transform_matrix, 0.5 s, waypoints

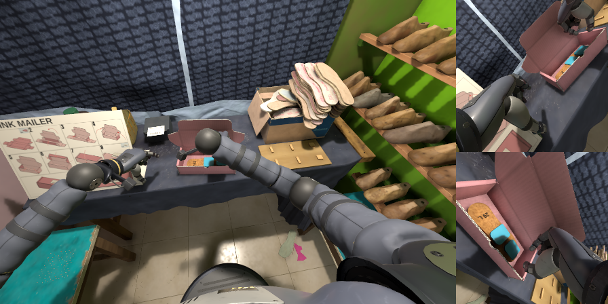R 561 -70 847, 1 -37 -93, 100 3 -1, 16, tips 15 25 124, 16 68 125, 6 44 74, -10 40 66, -22 39 60. L 540 212 847, 23 -14 -96, -84 46 -27, 61, tips 15 5 124, 15 -99 126, 6 -44 75, -10 -40 66, -21 -39 59. Base. Head -10 50. Camera 126 -13 1377, 63 -11 -77, -17 -98 0
right matrix: -0.034 0.999 0.006 0.561 0.929 0.033 -0.369 -0.070 -0.369 -0.007 -0.929 0.847; gripper: 0.016; thumb: 0.015 0.025 0.124; index: 0.016 0.068 0.125; middle: 0.006 0.044 0.074; ring: -0.010 0.040 0.066; little: -0.022 0.039 0.060
left matrix: -0.484 -0.843 0.234 0.540 -0.875 0.465 -0.137 0.212 0.007 -0.271 -0.962 0.847; gripper: 0.061; thumb: 0.015 0.005 0.124; index: 0.015 -0.099 0.126; middle: 0.006 -0.044 0.075; ring: -0.010 -0.040 0.066; little: -0.021 -0.039 0.059
base: 0.000 0.000 0.000
head: -0.176 0.872

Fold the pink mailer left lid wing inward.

right matrix: 0.117 0.993 0.015 0.529 0.981 -0.118 0.154 -0.058 0.155 -0.003 -0.988 0.839; gripper: 0.017; index: 0.015 0.069 0.125; little: -0.021 0.039 0.060
left matrix: -0.337 -0.933 0.125 0.596 -0.930 0.351 0.109 0.196 -0.145 -0.079 -0.986 0.860; little: -0.021 -0.039 0.060
